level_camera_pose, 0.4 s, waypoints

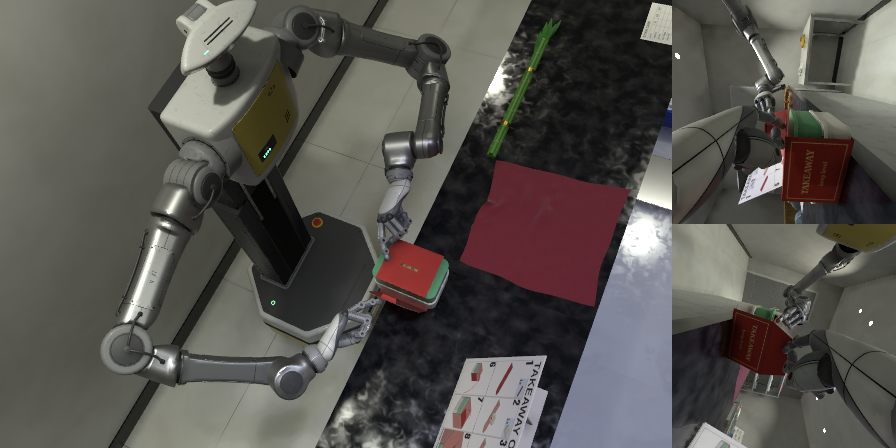R -120 1312 391, 95 31 1, 5 -20 98, 0, tips 27 85 102, 31 118 131, 5 44 71, -11 41 63. L -44 1349 624, 44 58 -69, 68 28 68, 0, tips 27 -85 102, 31 -119 131, 5 -44 70, -11 -40 63. Base. Camera 1451, -15 88 45, 99 17 0
R470828348595531501505480598000t500500500i500500500m500500500r500500500 L489837406544558431568528568000t500500500i500500500m500500500r500500500 B500500500

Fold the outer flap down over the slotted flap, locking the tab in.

Ri500500499 Li500499499r500500501 B499500500
